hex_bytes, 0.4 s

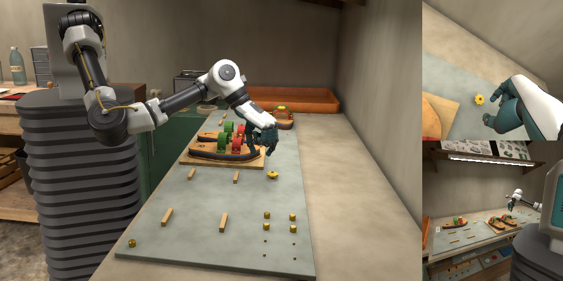R 131 336 883, -1 100 0, 92 1 -38, 14, tips 15 27 124, 15 68 125, 6 43 74, -10 40 66, -22 39 60. Base. Camera 429, 0 33 94, 100 1 0

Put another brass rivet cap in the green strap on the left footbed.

42DA9B8E67F080092CDA4800800800800800800800800800800800800800800800800800800
